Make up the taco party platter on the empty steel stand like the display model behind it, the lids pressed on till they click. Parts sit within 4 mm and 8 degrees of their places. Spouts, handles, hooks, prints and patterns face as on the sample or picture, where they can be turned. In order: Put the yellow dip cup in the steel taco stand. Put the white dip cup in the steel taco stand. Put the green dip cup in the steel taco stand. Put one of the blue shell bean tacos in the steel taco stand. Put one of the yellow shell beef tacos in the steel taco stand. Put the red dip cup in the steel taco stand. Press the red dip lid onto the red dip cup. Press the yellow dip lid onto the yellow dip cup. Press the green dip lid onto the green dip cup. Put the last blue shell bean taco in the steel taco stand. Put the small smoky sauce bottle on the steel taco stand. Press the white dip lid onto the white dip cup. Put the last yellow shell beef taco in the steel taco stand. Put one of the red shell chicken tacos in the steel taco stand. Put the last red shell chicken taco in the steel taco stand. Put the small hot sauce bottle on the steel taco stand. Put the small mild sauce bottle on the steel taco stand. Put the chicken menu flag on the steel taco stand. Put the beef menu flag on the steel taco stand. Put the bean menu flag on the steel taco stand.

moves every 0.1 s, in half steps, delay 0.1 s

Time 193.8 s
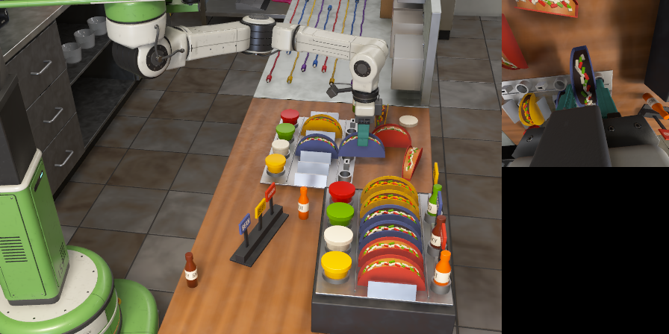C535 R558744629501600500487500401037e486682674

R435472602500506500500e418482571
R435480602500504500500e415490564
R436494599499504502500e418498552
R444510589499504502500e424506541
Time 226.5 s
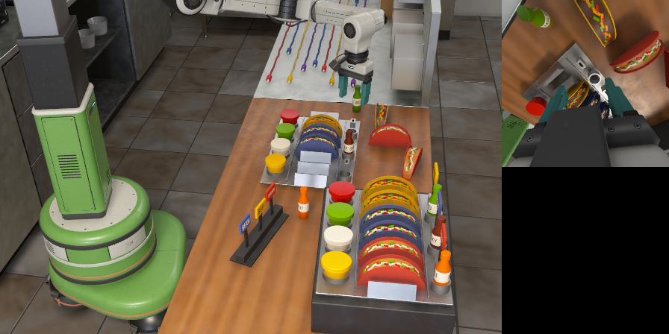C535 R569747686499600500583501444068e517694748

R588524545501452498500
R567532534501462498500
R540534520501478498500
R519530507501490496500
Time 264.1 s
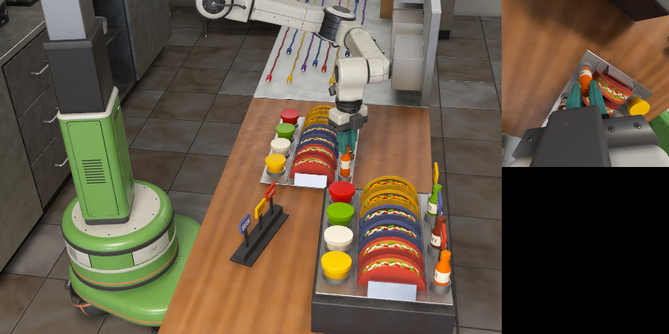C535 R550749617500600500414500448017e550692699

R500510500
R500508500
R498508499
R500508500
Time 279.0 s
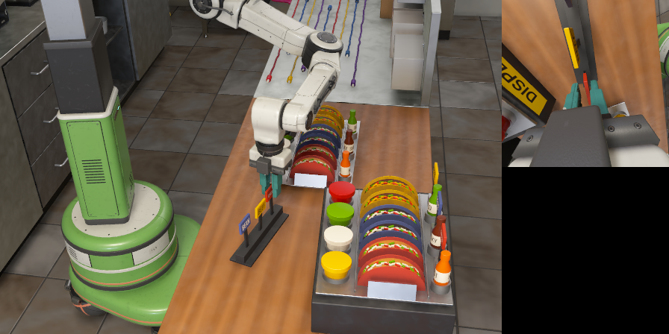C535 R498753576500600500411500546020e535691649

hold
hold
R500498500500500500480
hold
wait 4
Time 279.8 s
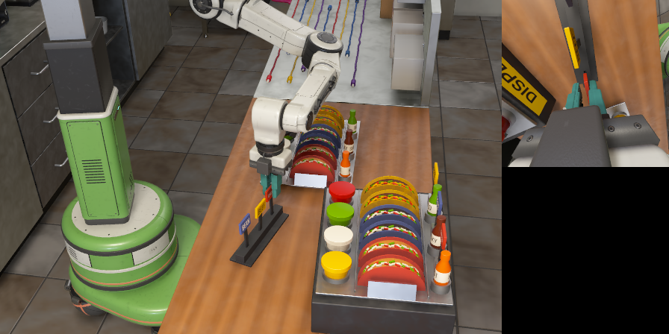C535 R499753575500600500411500546012e535691649

hold
hold
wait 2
R499488502
R499472502
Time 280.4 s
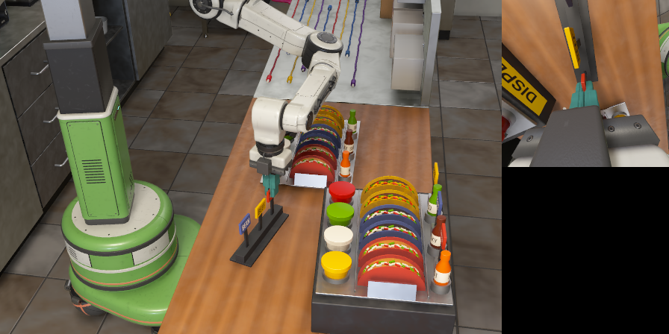C535 R499753576500600500411500546004e535691649

R500454500e507470498
R503442503
R520442522500496500500
R541450542500494500500
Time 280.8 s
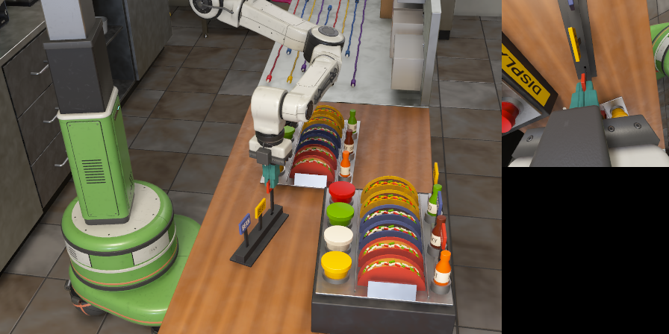C535 R499744576500600500411500546004e537686649

R563456562497492501500
R577460577497488501500
R584468586499486502500e546484607
R586472589499488502500
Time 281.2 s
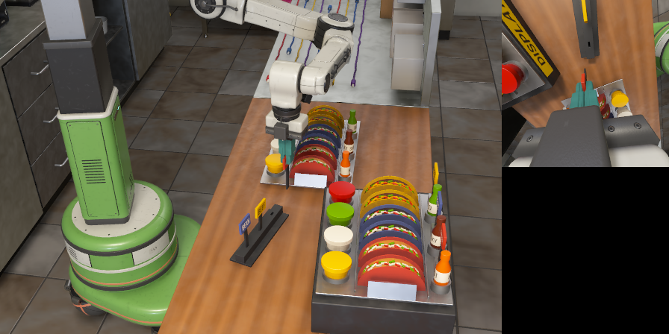C535 R511734588500600498408500540004e545683664

R587476590497488501500
R588480588497486501500
R588488588500486500500
R587498590500486500500e504494603
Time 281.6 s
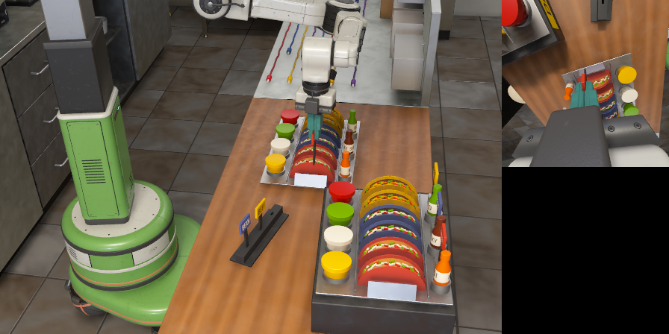C535 R532729610499600496404500529004e552681694

R584514586500488500500
R577532577500490500500
R557554556500492500500
R534564535501494498500
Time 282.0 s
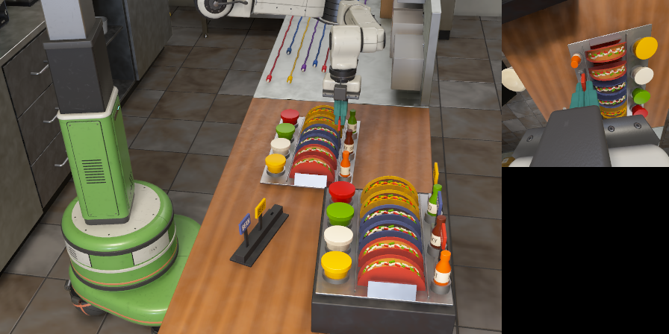C535 R550734627499600496402500521004e550684713

R517556519
R506538506
R500518500
hold
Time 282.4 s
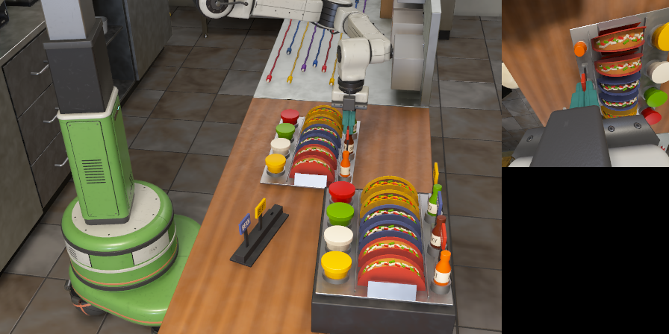C535 R553744631499600496402500519004e549689715

hold
R500500500
R500504500
R500508500e501498498
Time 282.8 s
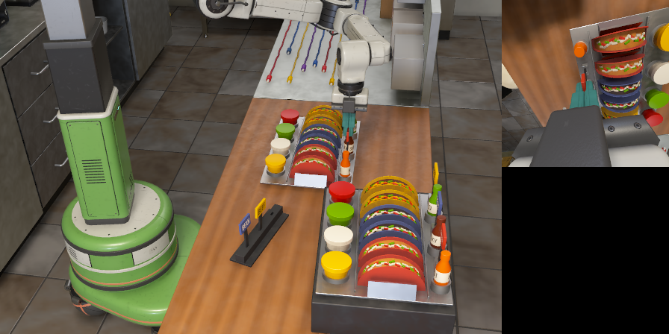C535 R553745631500600496402500519004e549689715

R498510499
R498510499
R500510500
R500500500
hold
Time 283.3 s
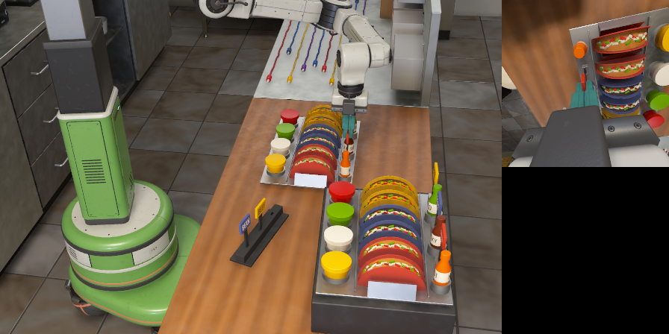C535 R553746631499600496402500519004e549689715

hold
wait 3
R498496499
R498492499
R500492500
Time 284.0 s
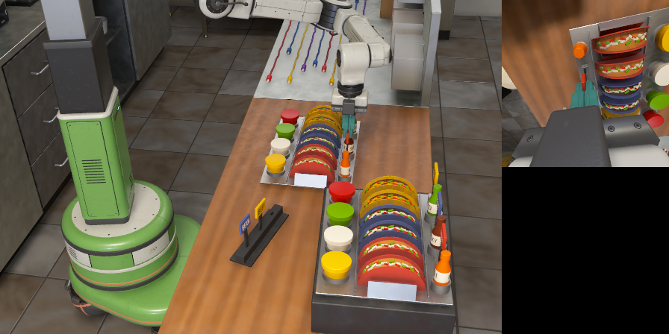C535 R553745630500600496402500519004e549689715

hold
hold
R500500500
R500504500
R500508500502500501500
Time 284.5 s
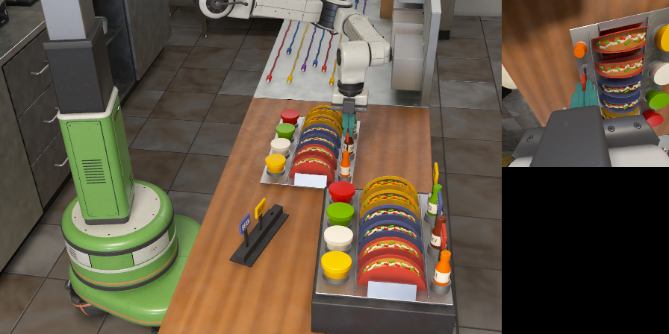C535 R553745631500600496402500519004e549689715

R500510500
R500510500
R500500500
hold
hold
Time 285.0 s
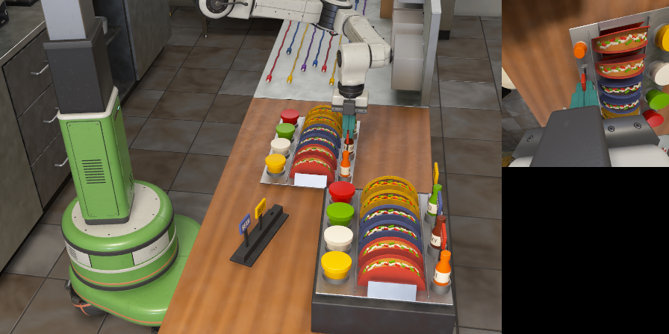C535 R553746630499600497402500519004e549689715

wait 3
R499496502
R499492502
hold
hold
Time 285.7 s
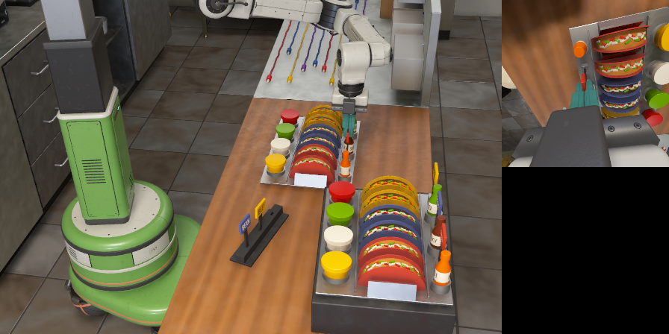C535 R553745631499600497402500519004e549689715

hold
R498502499
R500506500497500501500
R499508502
R499508502
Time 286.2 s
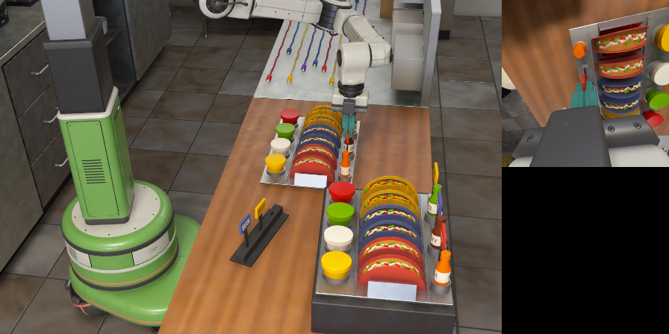C535 R553746631499600496402500519004e549690716

R500510500
R500500500
hold
hold
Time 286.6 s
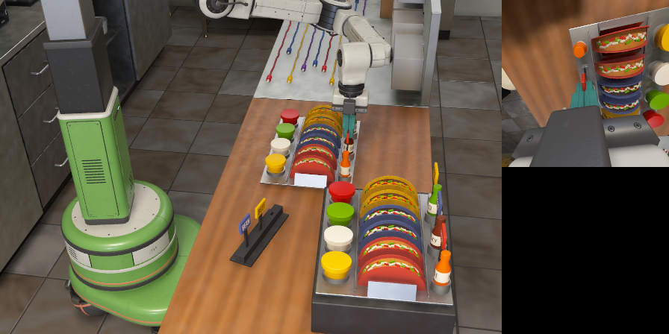C535 R553746631499600496402499519004e549690716

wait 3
R500496500
R500492500
hold
hold
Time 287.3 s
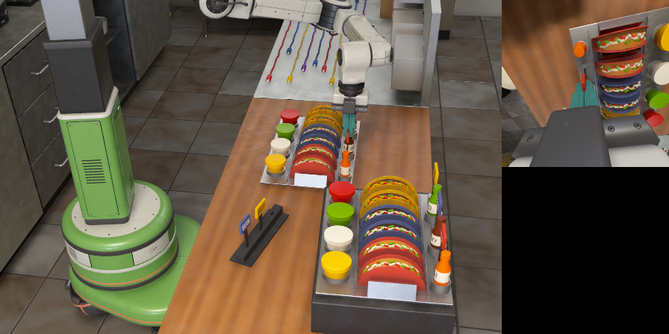C535 R553745631499600496402499519004e549690716

R498498499
hold
R500500500
R500504500
R499508497
R499510497
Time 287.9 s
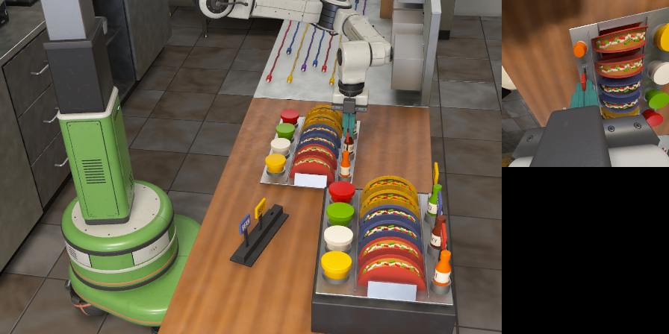C535 R553745631499600496402499519004e549690716

R498510499
R500500500
hold
hold
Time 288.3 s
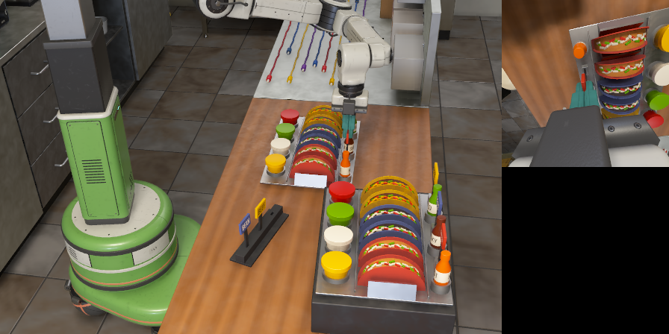C535 R553746631499600496402500519004e549690715

hold
hold
hold
R500496500
R500492500
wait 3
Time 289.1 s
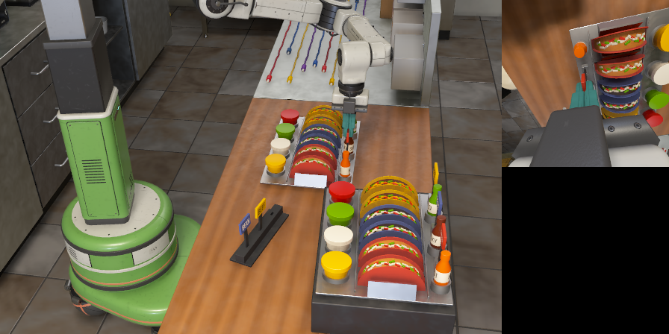C535 R553745631499600496402499519004e549690715

R500500500
R500506500
R500510500
R500510500
R500500500
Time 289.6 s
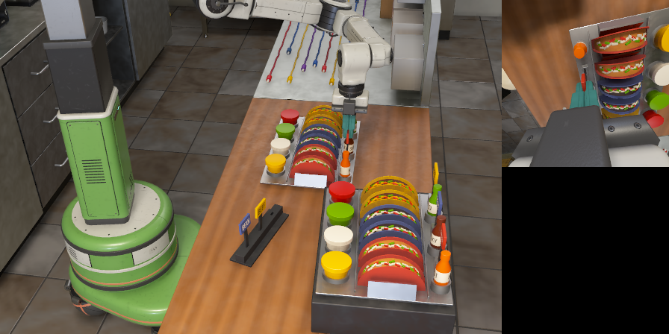C535 R553746631499600496402499519004e549691715

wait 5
R500496500
R500492500
hold
hold
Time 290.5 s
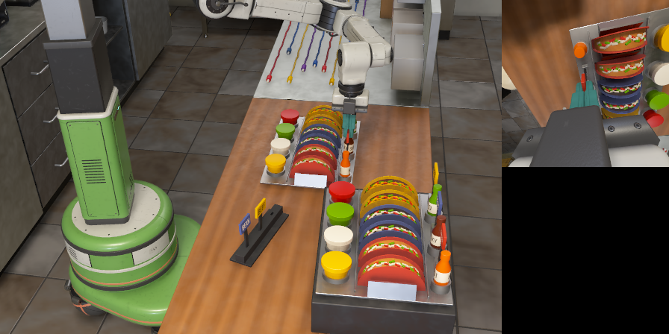C535 R553745631499600496402500519004e549690715

R500498500
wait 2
R500500500505500498500
R500500500510500497500
R500504500
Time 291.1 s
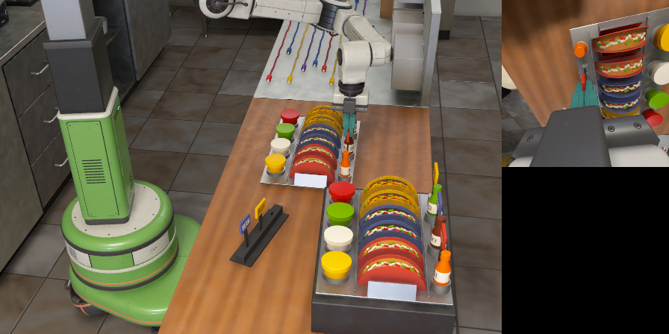C535 R553745631499600497402500519004e549690715

R499508502
R499510502
R500510500
R500510500
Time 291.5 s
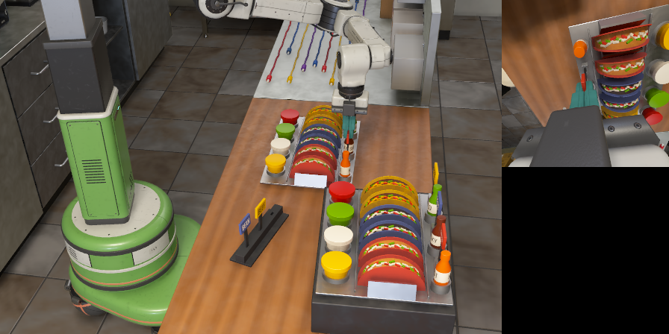C535 R553747631500600500402500519004e549690713

R500510500
R500510500
R500508500
R500508500
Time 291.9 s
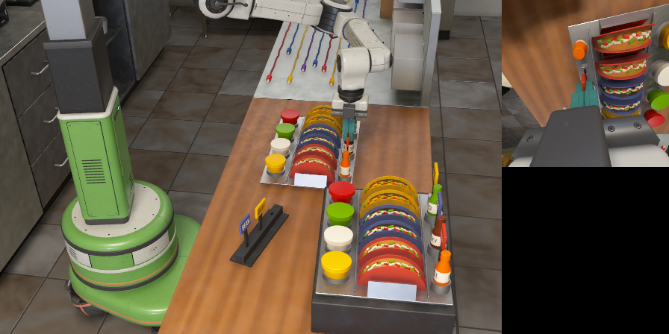C535 R553749631500600500402500519004e549691713

R500510500
R500510500
R500510500
R500510500
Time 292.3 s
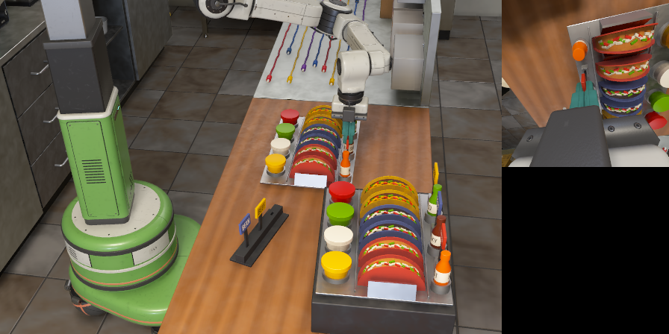C535 R553751631500600500402500519004e549692713

R500508500
R500504500
R500502500
hold
hold
R500500500
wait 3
R500500500500500500514
hold
hold
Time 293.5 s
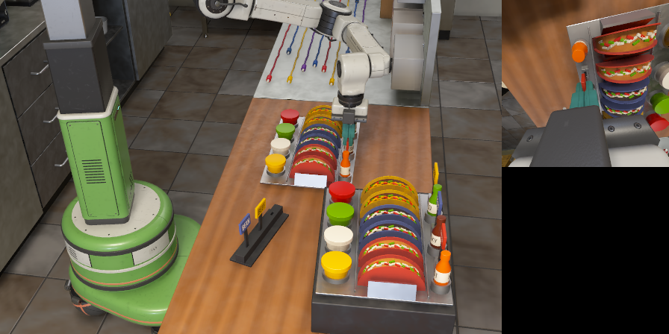C535 R553752631500600500402500519004e548693713

hold
hold
hold
hold
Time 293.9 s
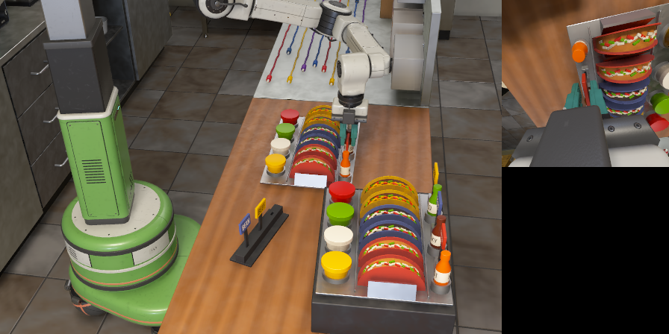C535 R553752631500600500402500519018e548693713

hold
hold
hold
hold
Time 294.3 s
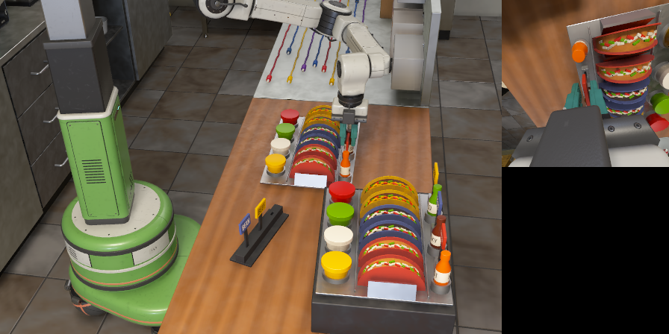C535 R553752631500600500402500519018e548693713

R500486500
R498472499
R495458496
R489452488
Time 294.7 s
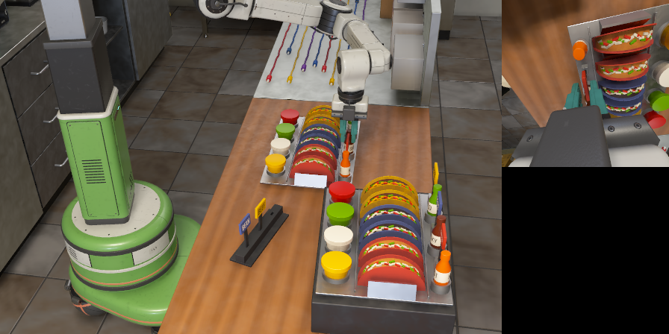C535 R553749631500600500402500519018e549692713

R469454466501504498500
R449464440501508498500
R428474420500510500500e509484414
R418480408499510502500e503488399
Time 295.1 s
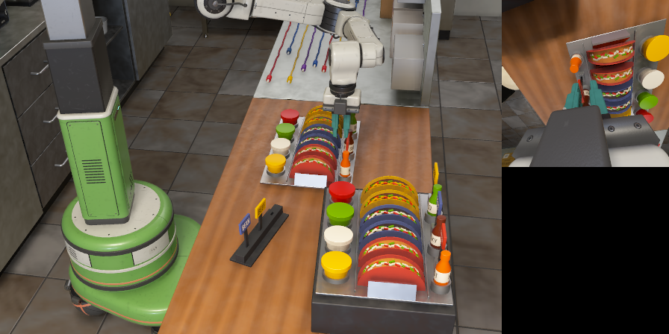C535 R545740621501600500403501523018e551688706

R413486402500510500500e495490386
R411492402500510500500
R413494402500512500500
R413496402499512502500
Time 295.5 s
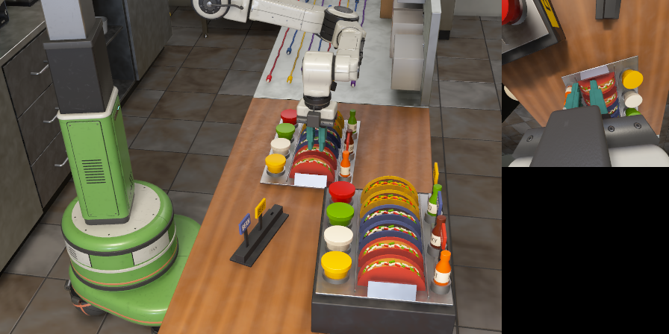C535 R524737598500600501405500532018e548686676

R411498402497510501500
R411500402498510499500e455490391
R413504402498512499500e446490392
R414508405500512500500e438494398
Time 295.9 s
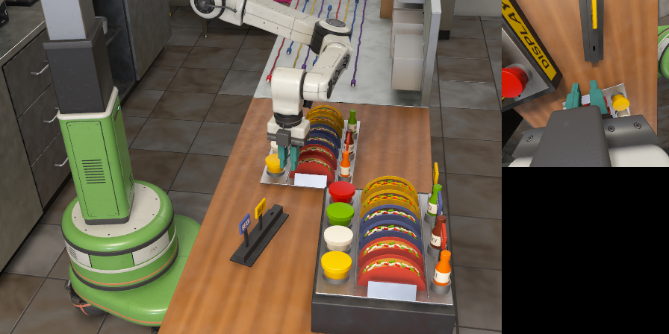C535 R505737576500600500408500540018e538684652

R424516414500510500500e436500410
R436520427498508499500e442504429
R459524452e460506457
R481524476498502499500
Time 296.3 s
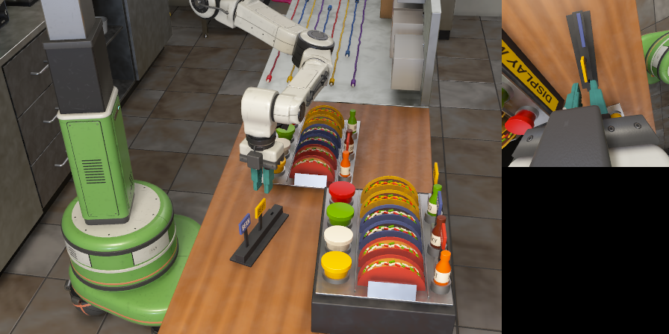C535 R492741562500600501411500545018e528684638

R494514492
hold
R500500500
hold
hold
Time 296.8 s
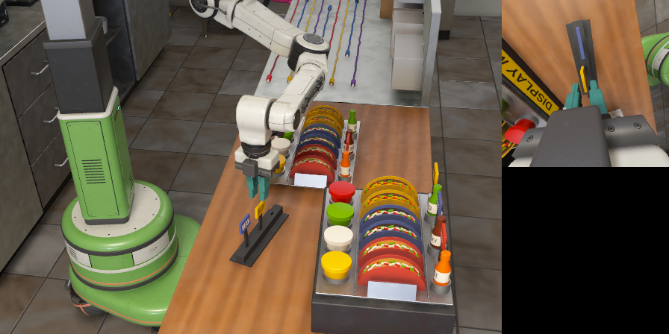C535 R491743560500600500411500545018e525685635

hold
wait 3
R502510501
R500520500
R499534502
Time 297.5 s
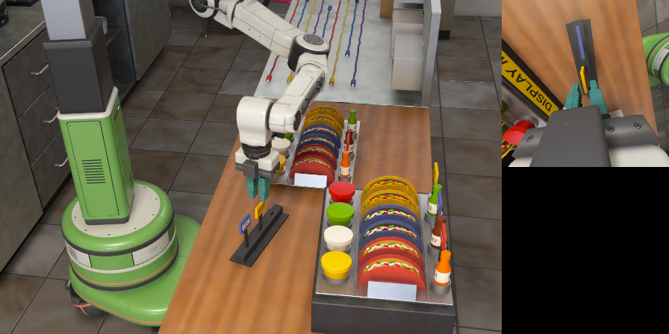C535 R491746560500600500411500545018e525687635

R499540502
R500536500
R500526500
R500512500
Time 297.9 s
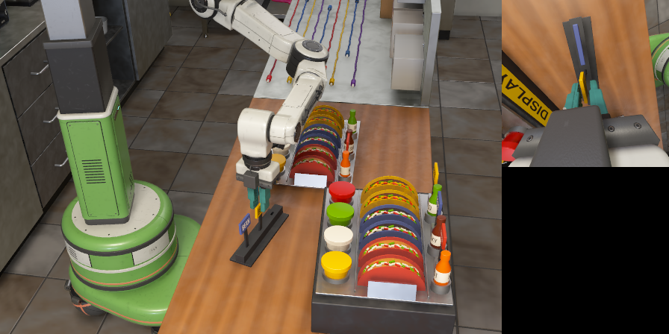C535 R491753560500600500411500545018e524691636

hold
hold
R500500500499500502482
hold
hold
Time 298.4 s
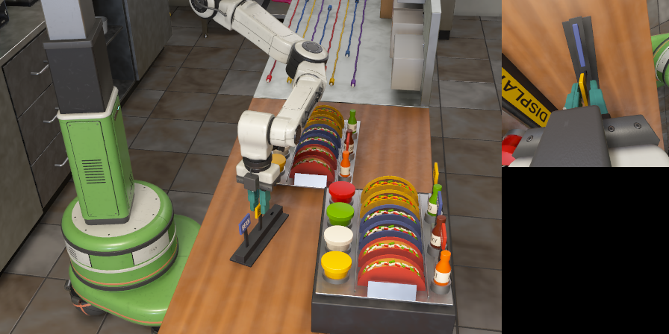C535 R491754560500600500411500545018e524691636

hold
hold
hold
hold
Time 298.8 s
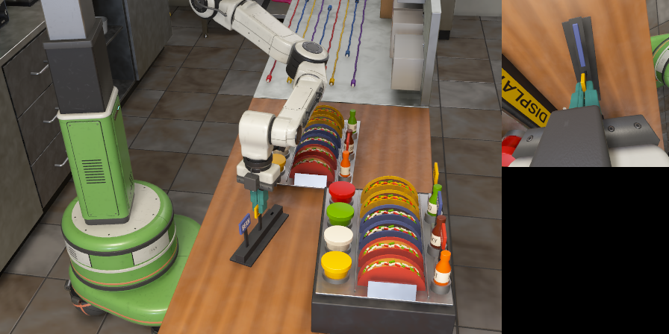C535 R491754560500600500411500545005e524691636

hold
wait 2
R500484500
R500468500
R501452503e510468497
